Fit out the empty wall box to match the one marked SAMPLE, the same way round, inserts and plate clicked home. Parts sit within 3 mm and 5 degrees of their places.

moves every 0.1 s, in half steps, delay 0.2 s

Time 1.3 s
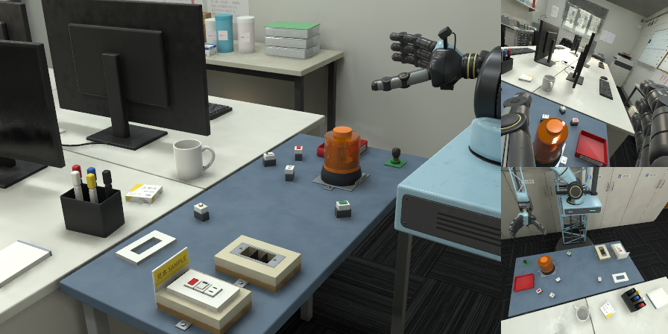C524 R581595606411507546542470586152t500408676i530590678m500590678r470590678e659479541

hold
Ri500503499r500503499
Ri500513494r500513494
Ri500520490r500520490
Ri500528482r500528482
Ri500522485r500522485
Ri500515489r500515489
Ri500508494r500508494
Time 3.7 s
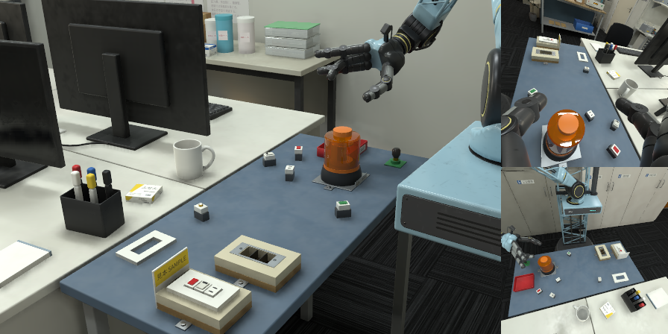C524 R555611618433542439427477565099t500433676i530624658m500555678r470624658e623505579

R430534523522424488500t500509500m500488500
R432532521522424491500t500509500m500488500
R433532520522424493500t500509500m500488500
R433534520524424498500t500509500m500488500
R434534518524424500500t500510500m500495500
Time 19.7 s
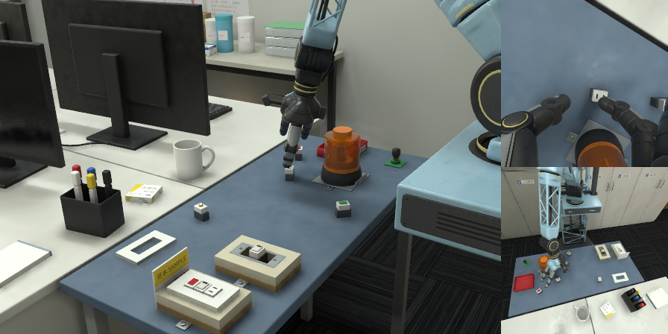C524 R519653610480598506519498598040t500467676i530622659m500531678r470624657e558487551

hold
hold
hold
R500508500
R500520500
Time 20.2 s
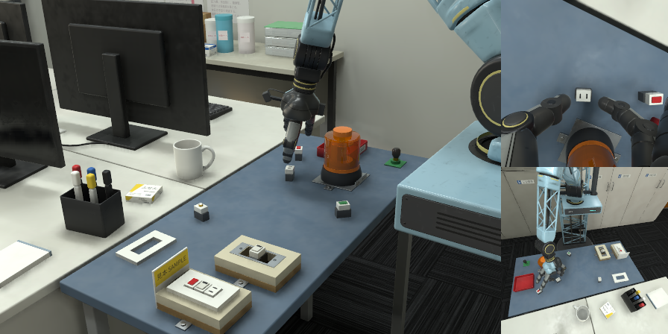C524 R520653614481598507523498597040t500467676i530622659m500531678r470624657e557488551

R501540499
R501552499501500501500
R501546501
R501528501
R500510500
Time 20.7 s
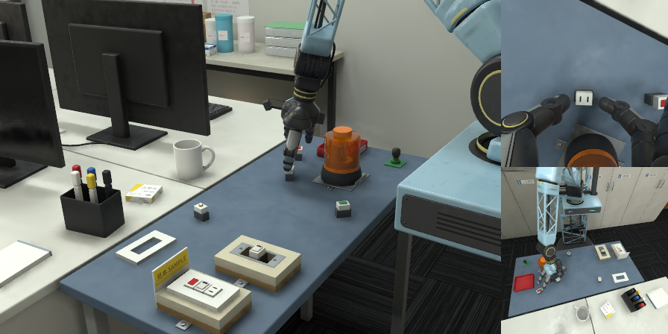C524 R520662614481598507523497597040t500467676i530622659m500531678r470624657e557494558

hold
hold
hold
R500502500t500503500i500503498m500497500
Rt500507500m500494500
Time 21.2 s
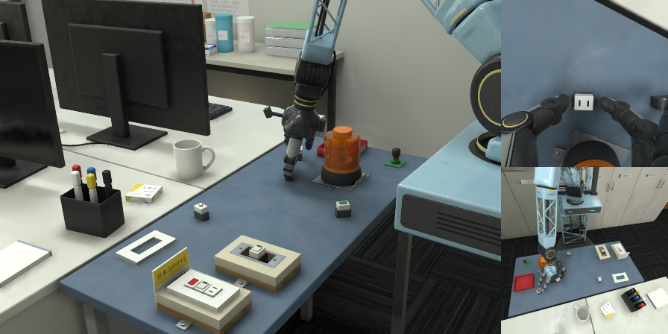C524 R520665614480598507523497597040t500467676i530622659m500531678r470624657e557494559

Rt500510500m500490500
Rt500502499i500500499m500496499r500500501
Rt500508498i500495504m500487496r500496504
R500498500t500503499i500500501m500495499r500500501
R500492497t500511497i500497503m500486496r500495504
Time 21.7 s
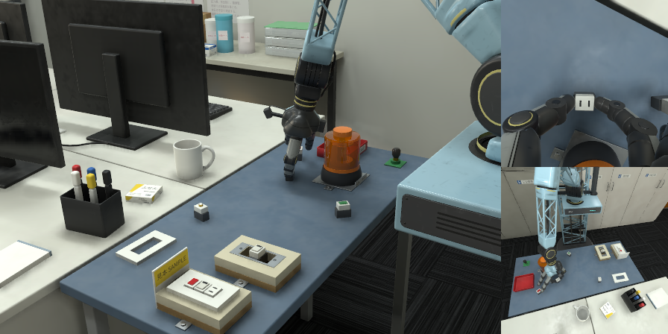C524 R520665614480598507523497597026t500474675i530623658m500523677r470624657e557495559

R500484494t500517494i500494505m500477491r500494505
R496474478501502499500t500519494i500492506m500473489r500491507
R491470454501504499500i500492506r500494505
R485474421500506500500i500492506r500495503
R484482402500508500500i500492505m500473489r500498502
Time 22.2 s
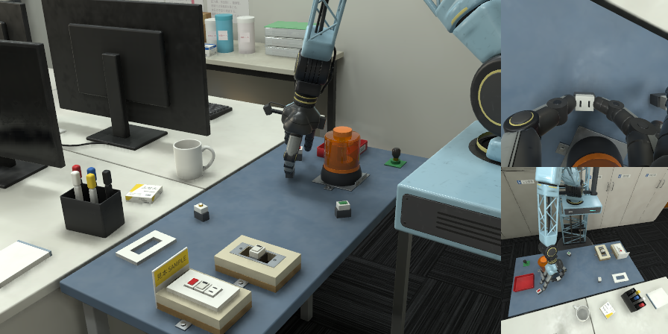C524 R519660609481598508524496597022t500477675i530615664m500522677r470611668e557490554

R481486393500510500500t500517493i500492505r500498501
R481486390499510499500i500492505r500494503
R481488390499510499500i500492505
R481488390499510499500i500492505r500494504
R481488390499510499500i500493503r500493503
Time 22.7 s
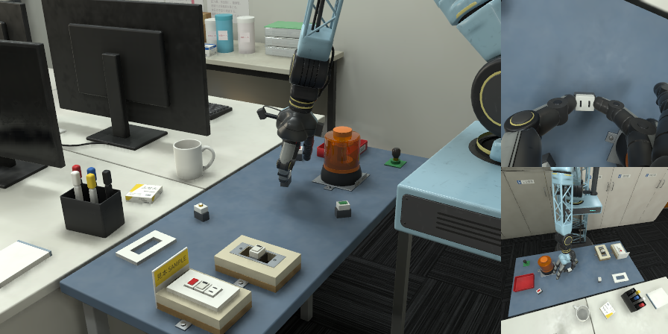C524 R515656585482598510532496595022t500477675i530605671m500522677r470606671e555482543

R481488390500510500500
R481488390499510501500i500497501m500472488r500498501
R481488390497510500500i500498501r500496502
R481488390499508499500
R481488388499508499500r500497501
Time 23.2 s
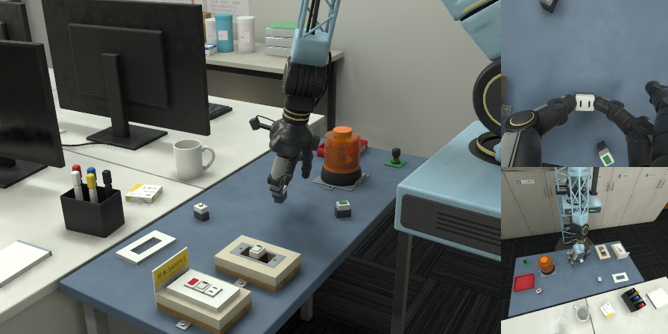C524 R510652553482598512542497591022t500477675i530596676m500522677r470599675e551474526

R482486389500510500500r500498500
R481488390500510500500e481484426
R480488392499510499500e486486436
R483490395499510499500e489488438
R483488395499508501500e487488431
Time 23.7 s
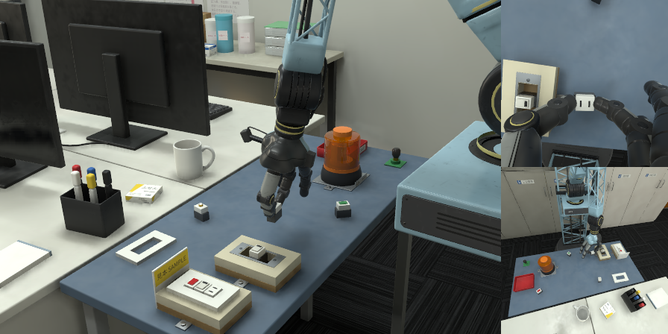C524 R505649524484598514550496587022t500477675i530595676m500522677r470594676e546469507

R483490395499508501500e486492430
R486500414499508499500
R490514440499506499500
R494520468
R498516487
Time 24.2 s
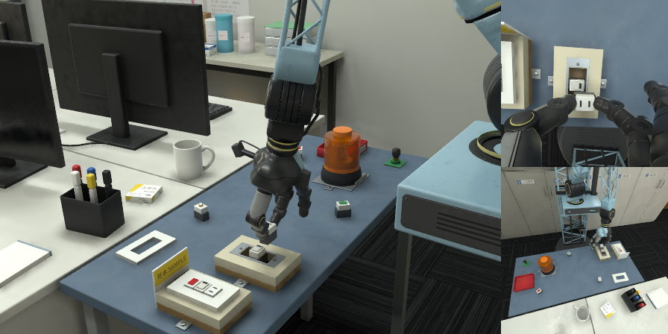C524 R502648502485598515556496583022t500477675i530595676m500522677r470594676e543468494

R500508500
hold
hold
hold
R499502501
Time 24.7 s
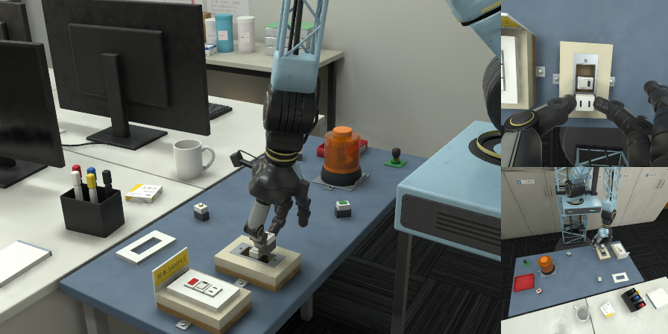C524 R501651499485598514556496583022t500477675i530595676m500522677r470594676e539470494

R497504503500502500500
R500508503
R501510501
R501514501
R499518501
R500518500
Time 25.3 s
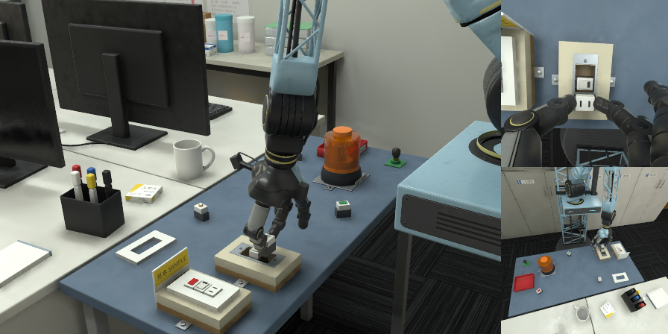C524 R501653500485598514557496582022t500477675i530595676m500522677r470594676e537472497

R500512500
R500508500
R500506500
R500504500
hold
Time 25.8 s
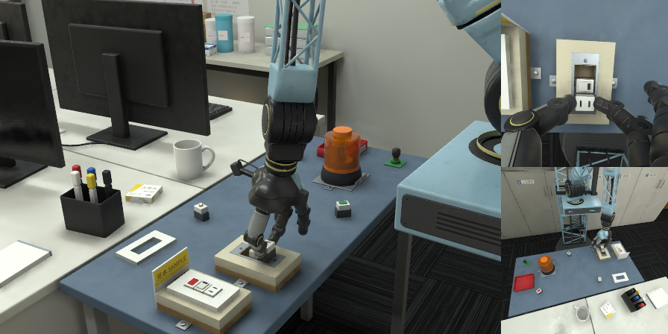C524 R501656500485598514557496582022t500477675i530595676m500522677r470594676e534475501

hold
hold
R500504500
R500510500t500513495m500479492
R500512500t500504499m500493498
R500510500t500499500m500500501
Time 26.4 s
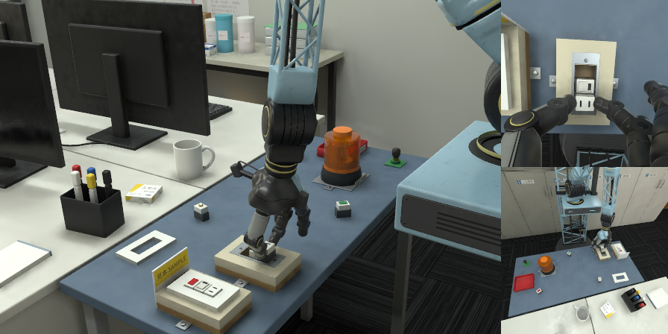C524 R501657500485598514557496582022t500477675i530595676m500522677r470594676e533476502

Rm500501500
Rt500499500
R500494500m500500499
R500486500t500497500i500502499m500502500r500502499
R500480497t500496500m500503500
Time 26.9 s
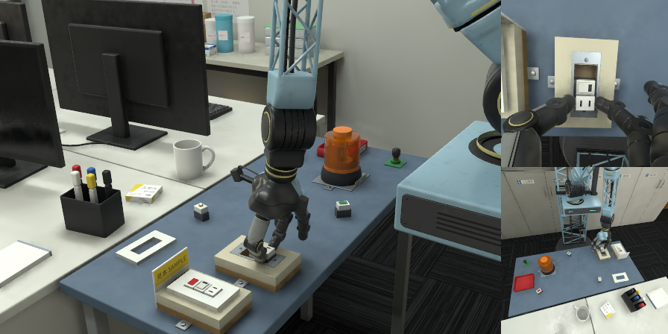C524 R501659500485598514557496582027t500475675i530595676m500525678r470594676e532477503

R497480494m500502499
R489488482i500511494m500501500r500512494
R480496471i500519489m500501500r500519489
R482502472t500499500i500520488
R488504484i500517488r500514491
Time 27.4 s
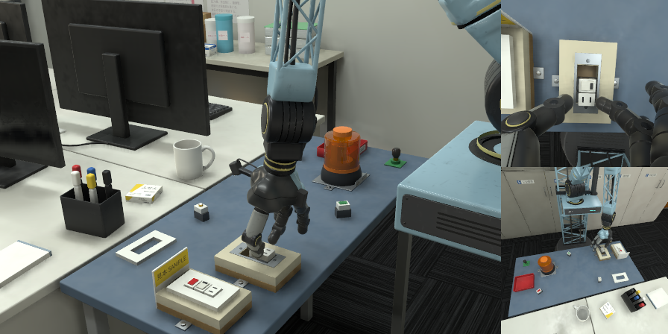C524 R500655497485598514557497582033t500471676i530601673m500527677r470601673e534474496

R495512493i500511491r500510493
R499518499i500507494r500508494
R500518500i500504496r500507495
R499516499m500502502
hold
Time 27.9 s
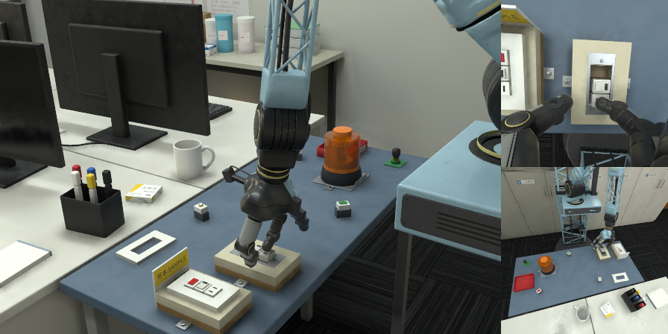C524 R498657494486598515557496582033t500470676i530623658m500526676r470620660e531476495

Rm500503504
hold
Rm500503505
Rm500504505
R499506499m500504506
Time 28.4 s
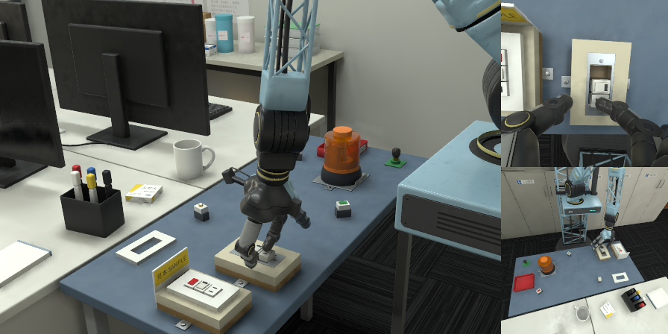C524 R498657494486598516557495582033t500470676i530624657m500526675r470624657e531476494

R499496499t500497500m500508505
R500480511m500509505
R506466529497498503500m500509503
R512468557499494504500i500501500m500502499
R517484576502492504500m500497497e533486544
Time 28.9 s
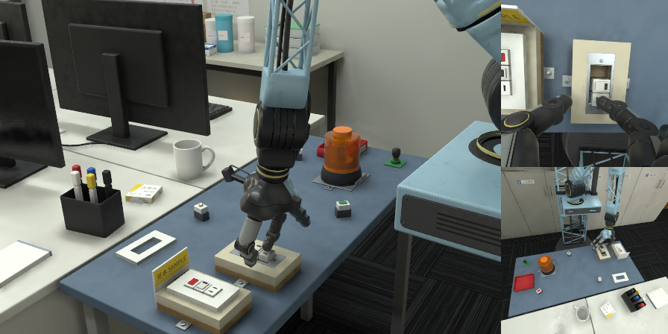C524 R498654495486598515556496582041t500468676i530624657m500533681r470624657e535473493

R517498586502492504500e525498558
R518500581502494504500e524502568
R518500578503494503500e529502575
R518500579503494503500e533504576
R518502584503492503500e537506575
